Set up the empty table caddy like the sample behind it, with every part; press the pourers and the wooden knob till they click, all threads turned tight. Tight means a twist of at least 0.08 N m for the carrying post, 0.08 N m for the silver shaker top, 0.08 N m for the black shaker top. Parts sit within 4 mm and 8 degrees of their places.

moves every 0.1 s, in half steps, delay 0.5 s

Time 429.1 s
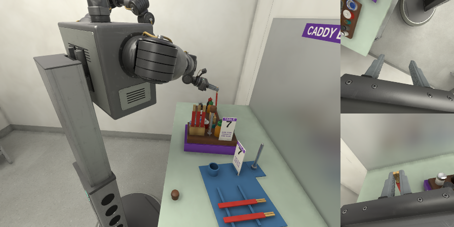C531 R578603501593535492492500400012e517550450 L465559511500600500403500477060e410475536

R500500500
hold
hold
R498504499
R496508499e505508496
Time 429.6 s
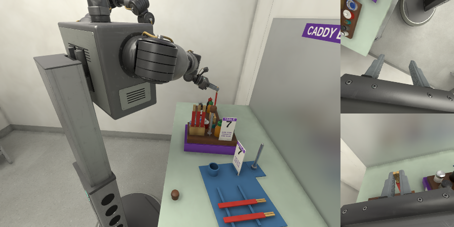C531 R578602501591542493492500400012e522548449 L466559511500600500403500477060e410475536

R496510502
R500510500
R500510500
R500510500e508510496
R500500500e503500500
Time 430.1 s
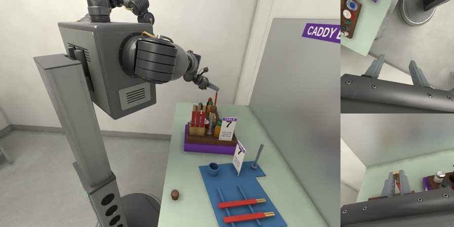C531 R578603501591541493492500400012e522549448 L465559511500600500403500477060e410475536

R501500498e499496502
hold
hold
hold
hold
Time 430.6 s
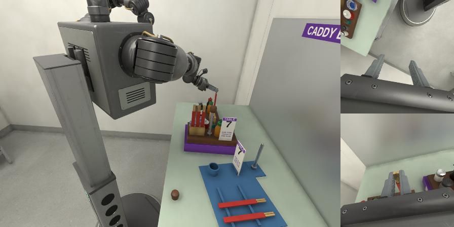C531 R577604501591541493492500400012e522550448 L465559510500600500403500477060e410475536

R500502500
R500506500500500503500
R501512498
R501516498
R502500501500500500500
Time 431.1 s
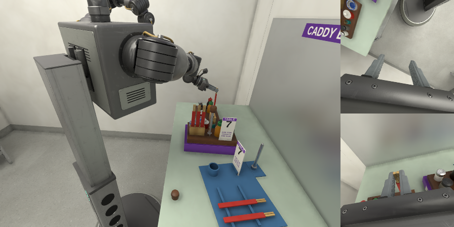C531 R577604501591541493492500400012e522550448 L465559511500600500403500477060e410475536

hold
hold
R501500498
hold
hold
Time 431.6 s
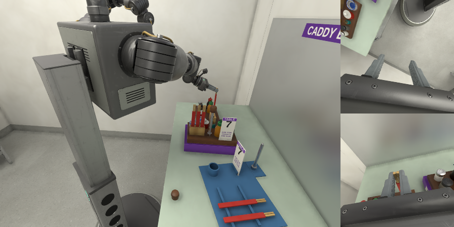C531 R577604501591541493492500400012e522550448 L465558510500600500403500477060e410475536

R498500499
R500508500499500502500
R502512501
R501516498
R503500500500500500500
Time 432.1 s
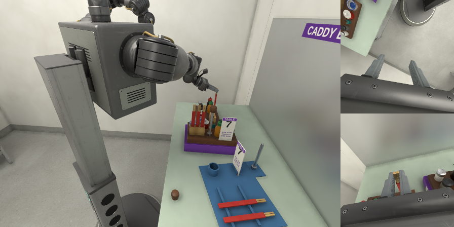C531 R578605501591541493492500400012e522550448 L466559511500600500403500477060e410475536

R503500500
R504502501500500503500
hold
hold
hold
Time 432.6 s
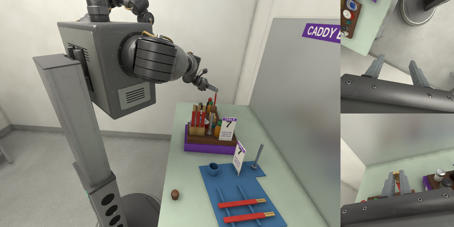C531 R577604501591541493492500400012e522550448 L465558510500600500403500477060e410475536

hold
R500506500
R500510500
R501516498
R501520498
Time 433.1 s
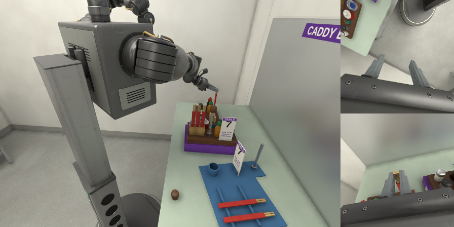C531 R577604501591541493492500400012e522550448 L465559510500600500403500477060e410475536

R503526500e509516491
R504504501e503498500
hold
R506504502
hold
R498502499501500498500
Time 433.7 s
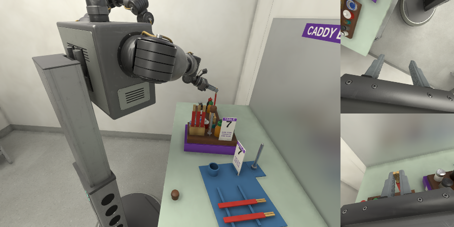C531 R577604501591540493492500400012e522551448 L465558510500600500403500477060e410475536

hold
R503506500
R503510500
R503514500
R503520500502500501500
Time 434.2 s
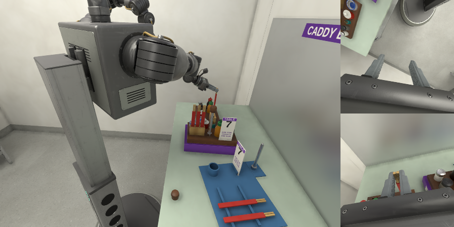C531 R577604501591542493492500400012e522550448 L465559511500600500403500477060e410475536

R504524498e510514493
R506530499e513518489
R506504502499500502500e499498502
R504504501499500504500
hold
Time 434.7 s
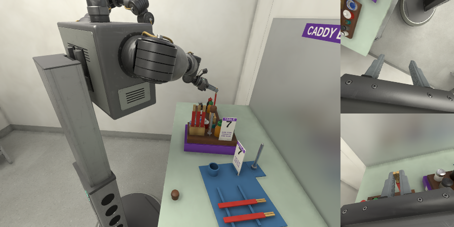C531 R577604501591541493492500400012e522550448 L465558510500600500403500477060e410475536

hold
hold
hold
R503502500500500503500
R503498500
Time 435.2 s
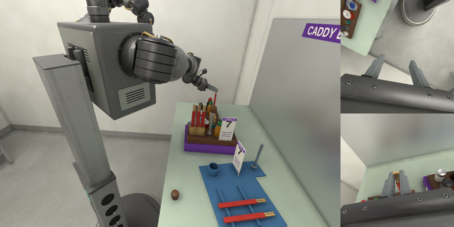C531 R578604502591541493492500400012e522550448 L465559511500600500403500477060e410475536

R503498502e512502494
R503498502e512504494
hold
hold
hold
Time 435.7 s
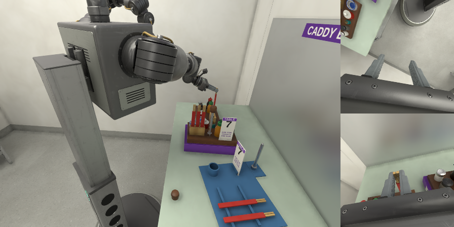C531 R578604501591542493492500400012e523550448 L465559511500600500403500477060e410475536

hold
R502500501
R504498501e505502496
Re509504494
hold
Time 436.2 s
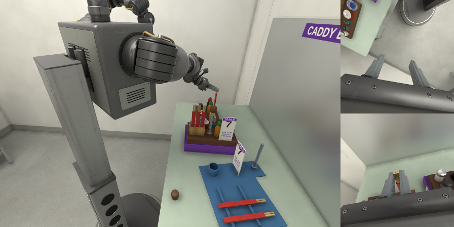C531 R578604502590542493492500400012e525551447 L465559511500600500403500477060e410475536

hold
hold
hold
hold
R497500500
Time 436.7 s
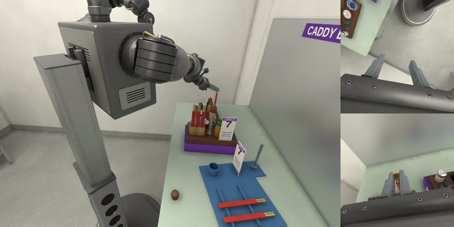C531 R579604502590542493492500400012e526551446 L465559511500600500403500477060e410475536

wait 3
R500502500
R500508500
R501510498
R501512498e508510496
R501512498e507512493
R500510500e504510495
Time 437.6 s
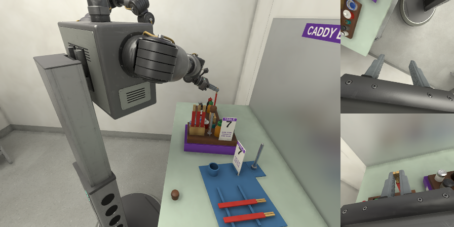C531 R578604502590542493492500400012e525551446 L465559511500600500403500477060e410475536

R500510500e502508497
R500512500
R501512498
R500510497
R500510500
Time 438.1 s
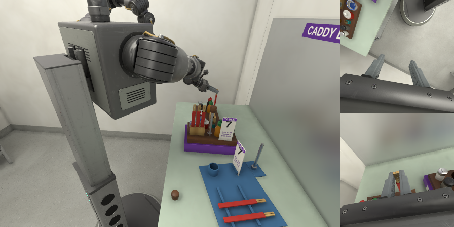C531 R578607502590542493492500400012e526554445 L465559511500600500403500477060e410475536

R500512500
R500512500
R500510500
R500510500e504510495
R500510500e506512492
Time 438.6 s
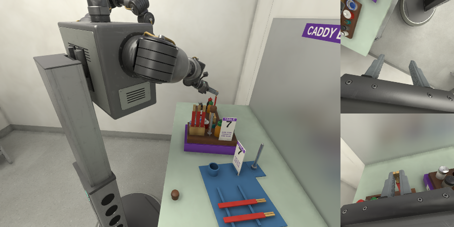C531 R578610502590542493492500400012e526555445 L465559511500600500403500477060e410475536

R501512498
R500512500
R498512499
R498510499
R500510500e504510495
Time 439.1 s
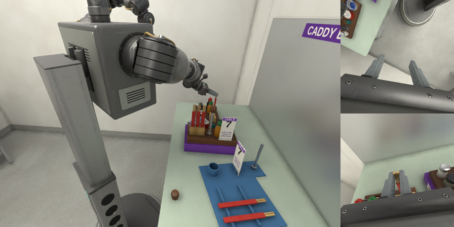C531 R578613502590542493492500400012e526558444 L465559511500600500403500477060e410475536

R500510500e504510495
R501512498e501508496
R500512500e498508496
R498512499e498508496
R498510499e500508497
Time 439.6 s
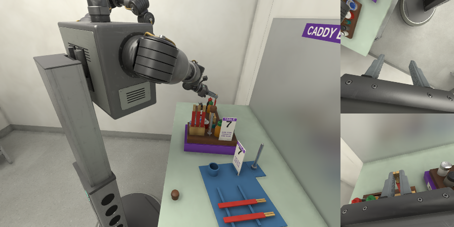C531 R578616502590542493492500400012e526559443 L465559511500600500403500477060e410475536

R500510500e498506499
Re500506497
R500502500
R501500498
hold
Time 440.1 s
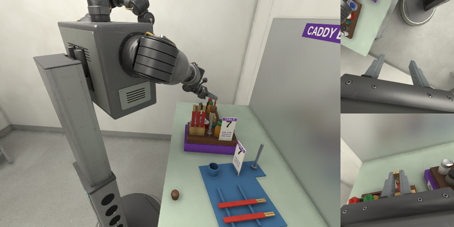C531 R578620502590542493492500400012e526562442 L465559511500600500403500477060e410475536

R500500500
hold
hold
hold
R500500500500500500510
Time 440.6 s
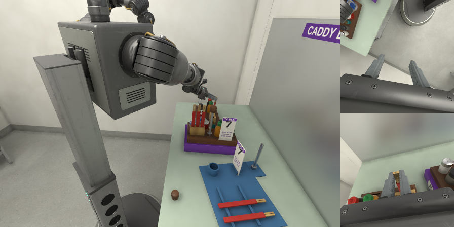C531 R578620502590542493492500400012e526562442 L465559511500600500403500477060e410475536

R500500500500500500506
hold
hold
hold
hold
R500490500
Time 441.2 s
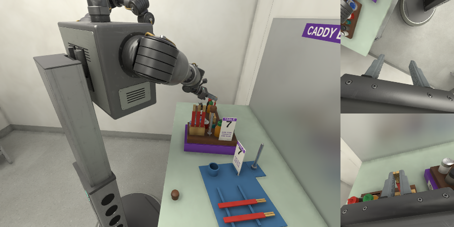C531 R578620502590542493492500400017e526562442 L465559511500600500403500477060e410475536

R500472500e519494494
R504456498e533492489
R511448495e533488489
R527456490498498503500e537486487
R553478481495496506500e548488478
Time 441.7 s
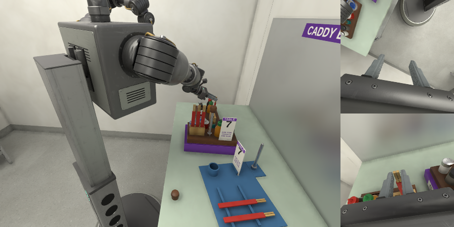C531 R578620502590542493492500400018e526562442 L465559511500600500403500477060e410475536

R578502467490492510500
R600514454488490513500
R611520439485490517500
R606520429486490519500
R599518418485492521500
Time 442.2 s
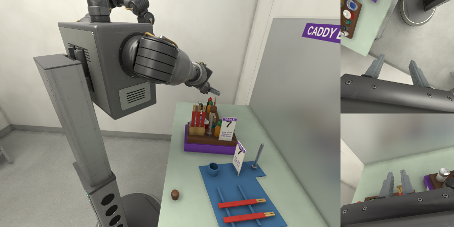C531 R582610500590544494494499400018e533560439 L465559511500600500403500477060e410475536

R590518410484492523500
R579518404482492524500
R575516393484494525500
R564516388486496527500
R555516379486498527500
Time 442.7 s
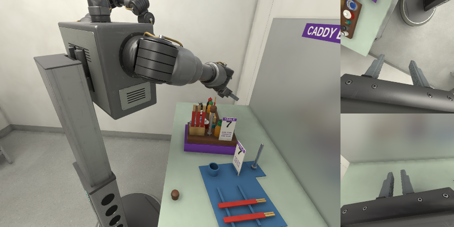C531 R610614485583556495504486401018e553556426 L466559511500600500403500477060e410475536

R542516377486500529500
R531514375488500531500e536482427
R521512369489502532500
R510512367489504532500
R500512367491504533500e523480423
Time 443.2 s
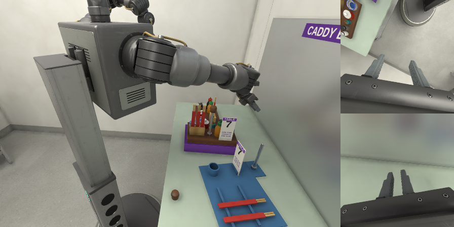C531 R631619453566574489515473405018e573552401 L465559511500600500403500477060e410475536

R489512369494506535500e521470426
R479508369496508536500e517464421
R466506369497508538500e516458423
R455504374499510539500e509458420
R444502376502510538500e507462419
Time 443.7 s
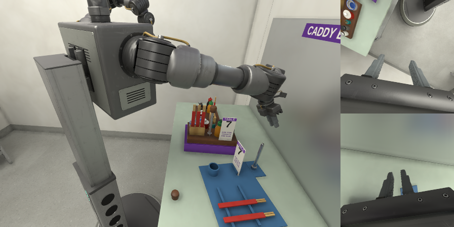C531 R636623421544587481521469407018e580549383 L465559511500600500403500477060e410475536

R435500382505512541500e498468414
R426498387507514542500e493470418
R417494396510516541500e490474419
R410490403512516541500e485478415
R414492421515516538500e486482428
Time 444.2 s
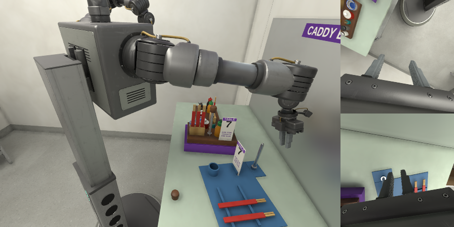C531 R628625386511597477525475406018e584540361 L465559511500600500403500477060e410475536

R429496444514514532500e488488452
R451514465508510523500
R474538481
R489566492500502503500
R497598498
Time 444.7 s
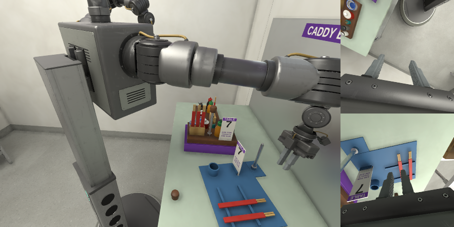C531 R606624357471595487518492402018e582532337 L465559511500600500403500477060e410475536

R500612500
R501614498
R501596498
R500566500
R500536500
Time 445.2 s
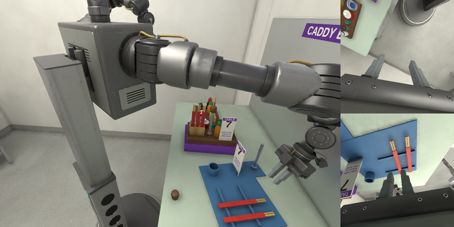C531 R596637350458590495512500401018e580538334 L465559511500600500403500477060e410475536

R500514500
hold
hold
hold
hold
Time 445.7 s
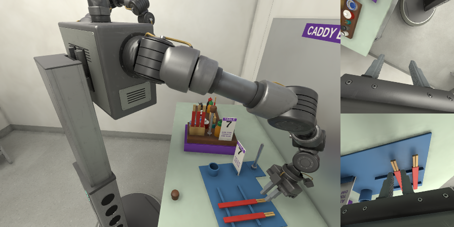C531 R596659350458590495512500401018e579554345 L466559511500600500403500477060e410475536

hold
R502498501
hold
hold
hold
R500500500500500500507
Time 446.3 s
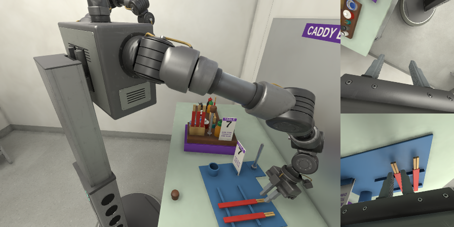C531 R596660350458591495512500401018e579554345 L465559511500600500403500477060e410475536

hold
hold
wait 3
R497508500500498500500
R494524505
R494534505500498500500
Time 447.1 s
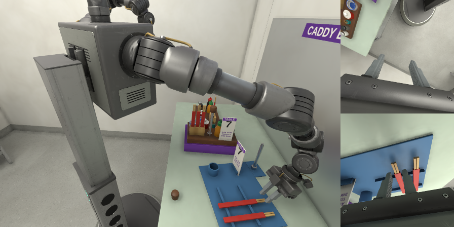C531 R597660350458591495512500401025e579554345 L465559511500600500403500477060e410475536

R498534503
R500524500
R502512501
hold
hold
hold
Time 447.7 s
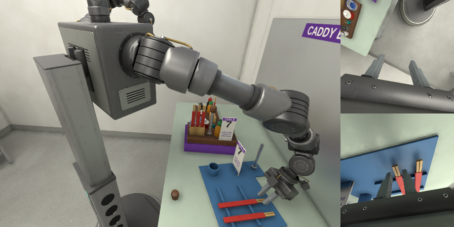C531 R596665351458591494513500401025e578559349 L465559511500600500403500477060e410475536

R500498500500500500475
hold
hold
hold
R500490500
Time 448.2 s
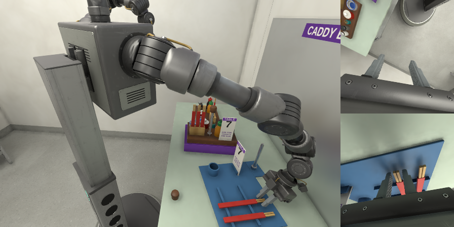C531 R596667351458591494513500401025e578561350 L465559511500600500403500477060e410475536

R500472500
R499450509506494502500
R496426522518482506500
R496410539530472507500
R493402557536468509500
